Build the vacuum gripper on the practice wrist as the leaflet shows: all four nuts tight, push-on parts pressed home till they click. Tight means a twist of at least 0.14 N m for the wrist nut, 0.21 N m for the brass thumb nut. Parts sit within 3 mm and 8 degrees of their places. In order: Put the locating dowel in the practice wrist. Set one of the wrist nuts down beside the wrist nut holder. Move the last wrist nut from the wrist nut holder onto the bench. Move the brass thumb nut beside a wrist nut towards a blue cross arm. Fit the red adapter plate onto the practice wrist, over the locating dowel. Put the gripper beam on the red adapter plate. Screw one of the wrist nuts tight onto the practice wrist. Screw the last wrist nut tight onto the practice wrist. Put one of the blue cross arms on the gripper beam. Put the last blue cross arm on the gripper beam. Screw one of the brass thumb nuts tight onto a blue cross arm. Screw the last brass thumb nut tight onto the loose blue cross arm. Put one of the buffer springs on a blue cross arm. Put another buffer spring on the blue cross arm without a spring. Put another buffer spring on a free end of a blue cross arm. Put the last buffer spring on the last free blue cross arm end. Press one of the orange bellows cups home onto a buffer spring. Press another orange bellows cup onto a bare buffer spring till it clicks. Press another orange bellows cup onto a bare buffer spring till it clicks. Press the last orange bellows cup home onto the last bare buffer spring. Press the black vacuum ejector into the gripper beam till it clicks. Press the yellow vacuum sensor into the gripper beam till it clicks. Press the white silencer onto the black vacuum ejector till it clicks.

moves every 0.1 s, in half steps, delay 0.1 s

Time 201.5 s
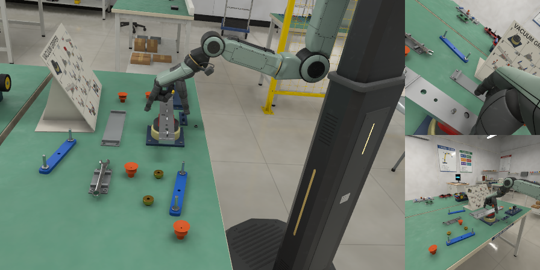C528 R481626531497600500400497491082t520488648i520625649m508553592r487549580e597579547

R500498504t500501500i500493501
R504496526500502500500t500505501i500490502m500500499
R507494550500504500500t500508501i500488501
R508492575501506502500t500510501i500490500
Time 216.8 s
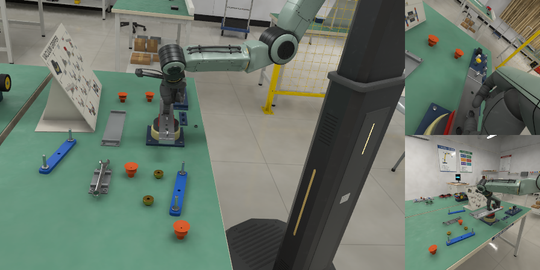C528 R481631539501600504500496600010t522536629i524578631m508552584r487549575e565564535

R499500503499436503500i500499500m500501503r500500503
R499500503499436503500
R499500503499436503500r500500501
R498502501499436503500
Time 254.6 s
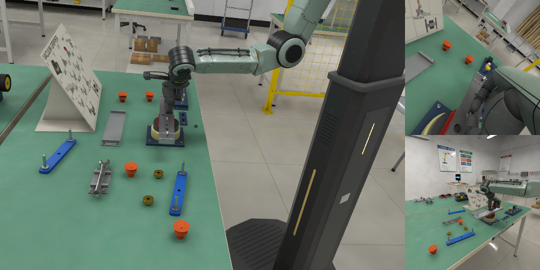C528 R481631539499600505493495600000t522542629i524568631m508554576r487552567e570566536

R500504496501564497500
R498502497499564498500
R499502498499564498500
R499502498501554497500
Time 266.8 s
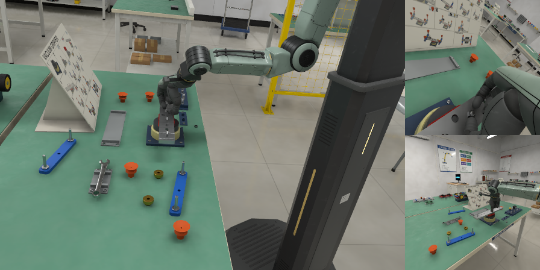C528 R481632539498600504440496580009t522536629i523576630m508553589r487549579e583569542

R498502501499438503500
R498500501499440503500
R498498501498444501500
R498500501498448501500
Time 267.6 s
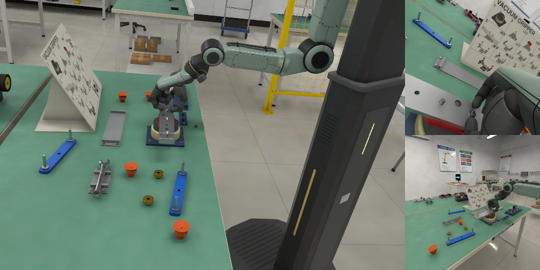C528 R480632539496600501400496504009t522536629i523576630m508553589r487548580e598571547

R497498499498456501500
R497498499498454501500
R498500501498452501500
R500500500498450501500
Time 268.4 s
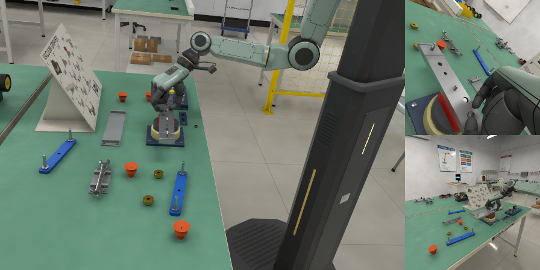C528 R480632538495600497427495432009t522536629i523576630m508553589r487548580e585570550

R498500501499436498500
R499500498499436498500
R499500498501438497500
R500498500501436497500
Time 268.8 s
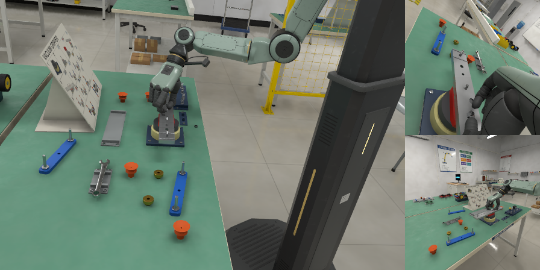C528 R479632538497600495462495408009t522536629i523576630m508553589r487548580e573567553

R501498497501436497500
R501500497501436497500
R502500499502436499500
R502498499502436499500
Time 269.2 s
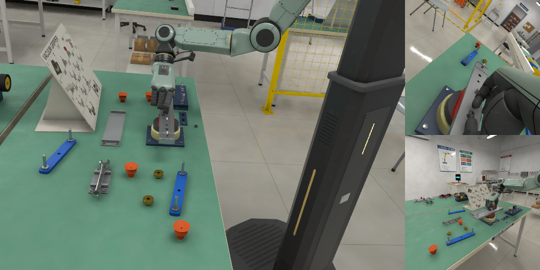C528 R479632538499600495510495401009t522536629i523576630m508553589r487548580e556561556

R503498498501442497500
R502498499501466497500
hold
hold
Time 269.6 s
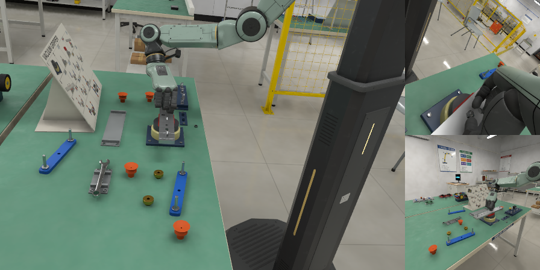C528 R480632537502600495542495409009t522536629i523576630m508553589r487548580e543553555

hold
hold
Rt500501500i500498500
Rt501504500i501495500
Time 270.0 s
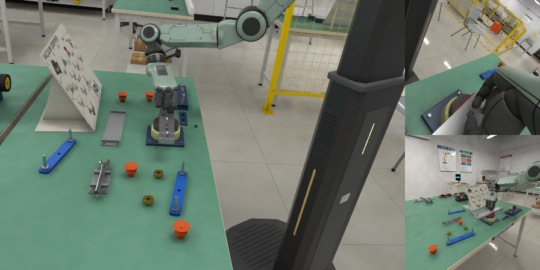C528 R480632537502600495542495409009t522536629i523576630m508553589r487548580e543553555

hold
Ri500495500
Rt500502500i500495500
Ri501495500
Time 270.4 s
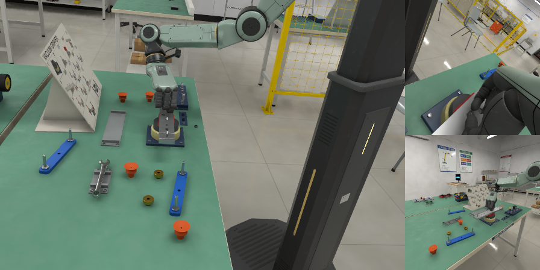C528 R480632537502600496542495409002t523540629i524570631m508553589r487548580e543553555

Rt500503500i501495500
Rt500504500i500500499
Rt500501500i500501499
Rt501509495i502490494m500500498r500500498
Rt503518489i504481489m500499496r500500496
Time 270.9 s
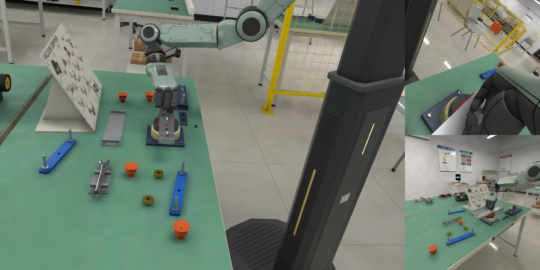C528 R480632537502600496542495409000t522542629i525569631m508553589r487548580e543553555

Rt503524485i505475484
R500502500500506500500m500500496r500500496
R498502501500526500500t504525484m500500496r500500497
R499502503500548500500m500500496r500500497
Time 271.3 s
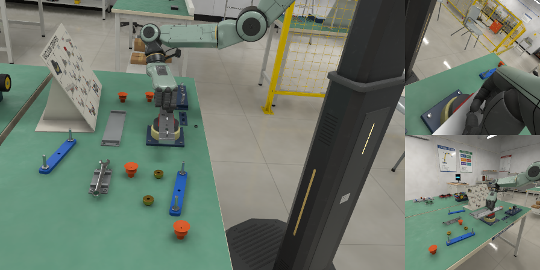C528 R480632537502600496538495407000t522542630i525568631m508552584r487549575e546555556

R499502503500558500500i505475483m500500496r500500497
R499504503500558500500
R499504503500558500500m500500496r500501497
R501504502500558500500
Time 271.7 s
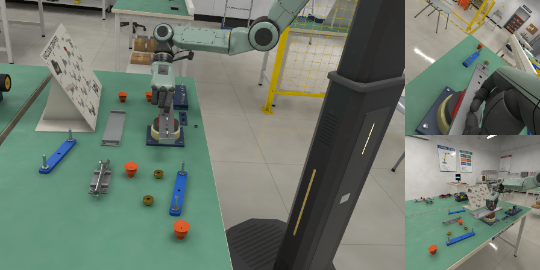C528 R480632538500600495501495400000t522542630i525568631m508552580r487549572e557561556

R501504502500558500500
R501504502500558500500m500501498r500501498
R501504502500558500500
R501504502500558500500
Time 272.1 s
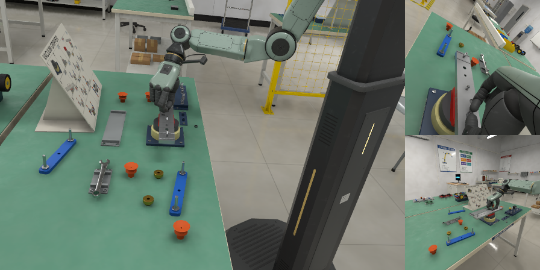C528 R479632538498600496453495412000t523542630i525568632m508553577r487550569e575568553

R503506501500558500500m500501499r499502499
R503506501501558502500
R503506501501558502500
R503506501500558500500
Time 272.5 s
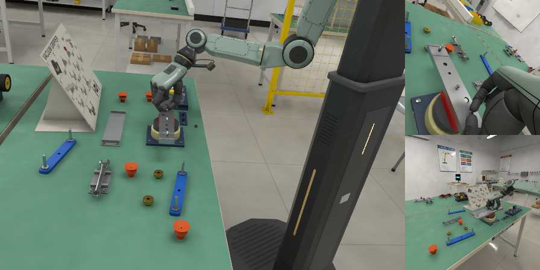C528 R479631539496600497423495436000t523542630i525568632m508554575r486552567e586570550

R503506501500554500500
R502506499500550500500
R502506499500548500500
R502508499500546500500
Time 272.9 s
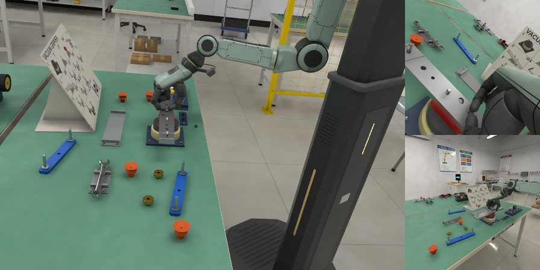C528 R480631539495600499404495473000t523542630i525568632m508554575r486552567e595571548

R502508499502544499500
R502508499502536499500
R502508499500528500500
R502508499500526500500
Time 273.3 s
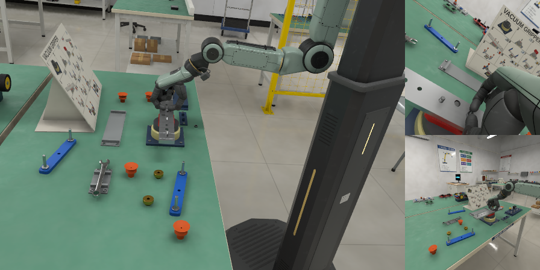C528 R480631539495600501400495504000t523542630i525568632m508554575r486552567e599571547

R502508499500526500500
R502508499502524499500
R502508499501524497500
R502508499499526498500
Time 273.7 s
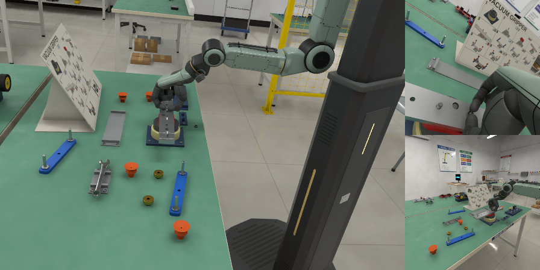C528 R480631539495600501403494523000t523542630i525568632m508554575r486552567e598571547

R502508499500526500500
R502508499502524499500
R502508499502524499500
R502508499501526497500
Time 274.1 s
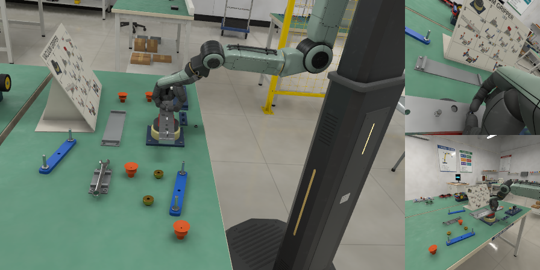C528 R480631539495600502409495541000t522542630i525568632m508554575r486552567e596571547

R502508499499526498500
R502508499500526500500
R502508499502526499500
R502508499501526497500
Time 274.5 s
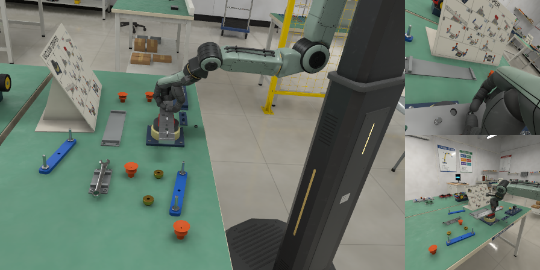C528 R481631539495600503420494560000t522542630i525568632m508554575r486552567e592571545

R502508499499526498500
R502508499500524500500
R501508497502524499500
R501506497501526497500
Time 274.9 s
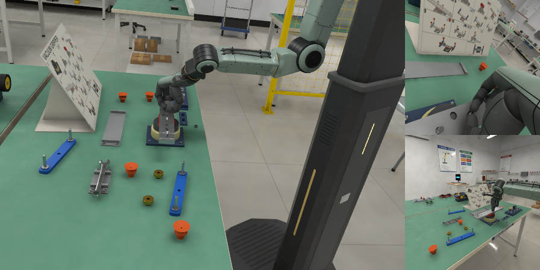C528 R481631539496600503431495573000t522542630i525568632m508554575r486552567e589570544

R502506499501526497500
R501506497501526497500
R501506497500526500500
R502506499500526500500
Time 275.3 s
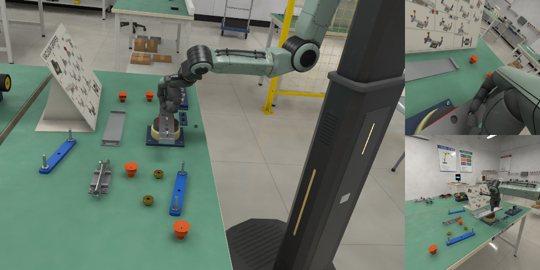C528 R481631539497600504449495586000t522542630i525568632m508554575r486552567e582569541

R502506499501526497500
R501506497501526497500t504526483i505476484
R501506497500524500500
R502506499500514500500
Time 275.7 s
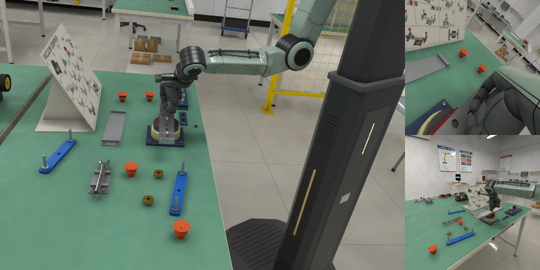C528 R481631539498600505464495593000t522542630i525568632m508554575r486552567e577568539

hold
hold
Rt504519488i504482489
Rt501506497i501494497
Rt500499500i500501500
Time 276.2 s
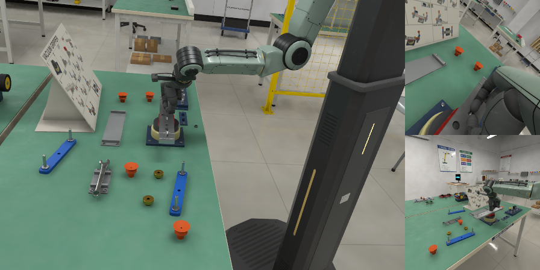C528 R481631539498600505469495595000t521542630i524568632m508554575r486552567e576568538

R502506499499496498500
R500506500499474498500t500498500
R498504501500452500500i500501500
R499500503500444500500t500496500i499504500
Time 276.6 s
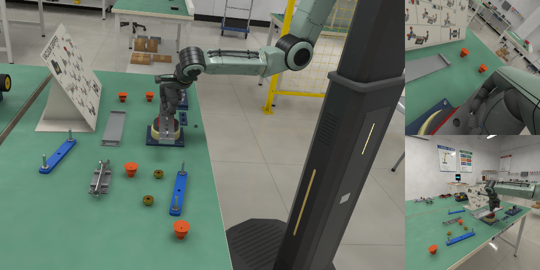C528 R481632539498600504456495590002t521541630i524569632m508554575r486552567e578568540

R501500502500440500500t501493500i499509499m500499505r500498504
R498500501499438503500m500499507r500499506
R498500501499440503500t501498499i500504499m500500507r500499506
R498500501498444501500t500502500m499500507r500499506
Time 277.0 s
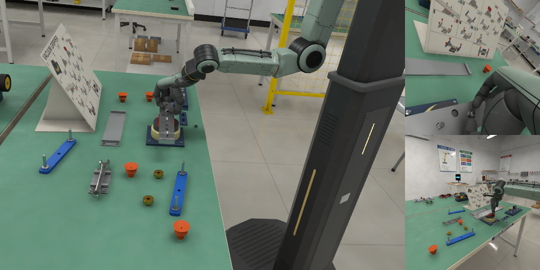C528 R481632539497600503421495561012t522534629i523577631m508553581r486551572e590570545

R498500501498446501500i500499500m499500507r501499505
R498500501499448503500t500501500i500499500m500499506r501498505
R498498501499452503500m500500502
R498498501498454501500m500500501r500499502
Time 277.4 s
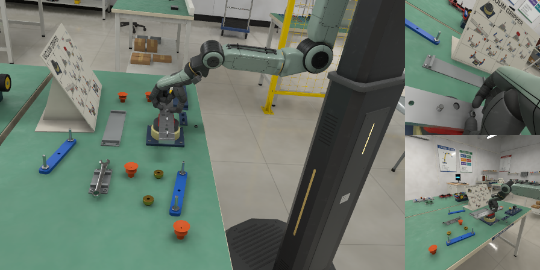C528 R480632539496600502403496525009t522536629i524577631m508552589r487549579e597571547

R497498499498454501500
R497500499498454501500m500500501
R497500499498454501500
R498498501498454501500
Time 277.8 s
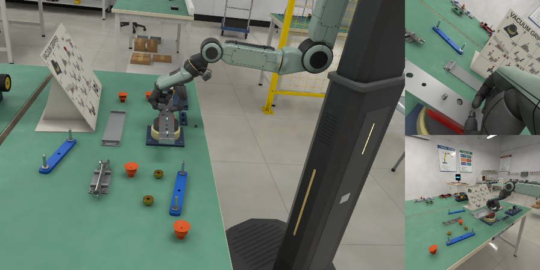C528 R480632539495600500401495489009t522536629i524577631m508552589r487548580e598571548

R500498500498454501500
R500500500500452500500
R497500499500448500500
R497500499500444500500
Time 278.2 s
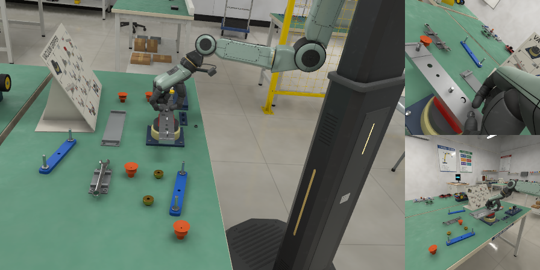C528 R480632539495600498414495450009t522536629i524577631m508552589r487548580e591570549

R497500499500442500500
R499500498499440498500
R500500500499438498500
R500498500499440498500
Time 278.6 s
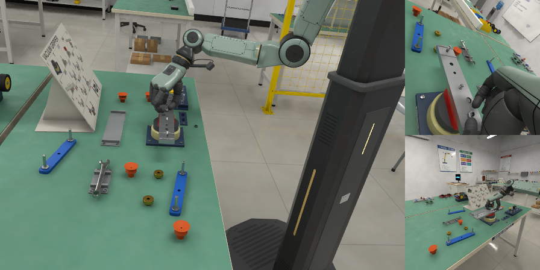C528 R479632538496600496440495420009t522536629i524577631m508552589r487548580e581569551

R499498498499440498500
R499500498501440497500
R502500499501440497500
R502500499501440497500
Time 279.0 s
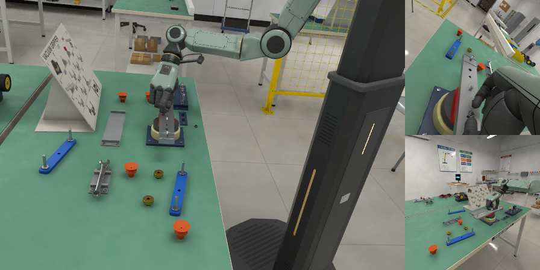C528 R479632538498600495482495402009t522536629i524577631m508552589r487548580e566565555

R501500497502440499500
R501500497502440499500
R502498499501440497500
R500498500501456497500
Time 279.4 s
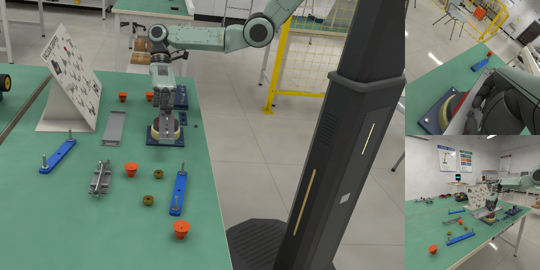C528 R480632537501600495534495406009t522536629i524577631m508552589r487548580e546555556

R500498500500480500500
hold
hold
hold
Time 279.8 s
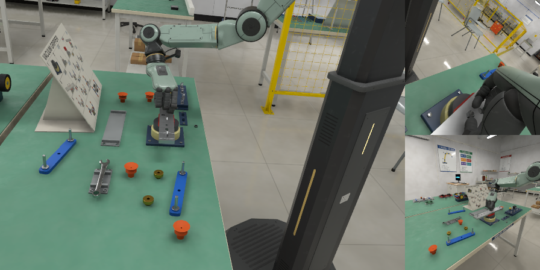C528 R480632537501600495542495410009t522536629i524577631m508552589r487548580e543553555

Rt500503500i500496500
Rt500504500i500495500
Ri500495500
R500500500t500503500i501495500
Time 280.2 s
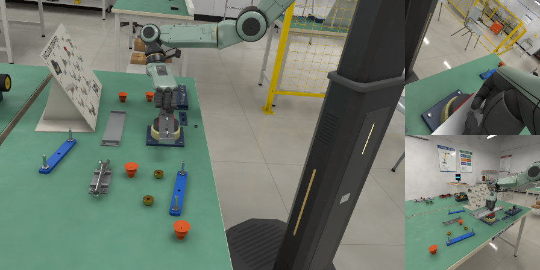C528 R480632537502600495542495409004t522539629i524572631m508552589r487548580e543553555

Ri501495500
Rt500502500i501495500
Rt500503500i500495500
Rt500504499i500500499
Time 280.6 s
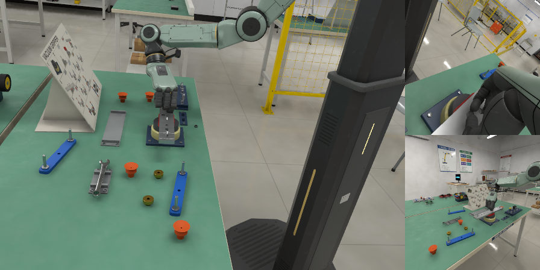C528 R480632537502600495542495409000t522541629i525568632m508552589r487548580e543553555

Rt500500499i500498499
Rt501510495i502489494m500500498r500500498
Rt503518489i504481488m500500496r500500496
Rt504524485i506475483
R500500500502516499500m500500496r500500496
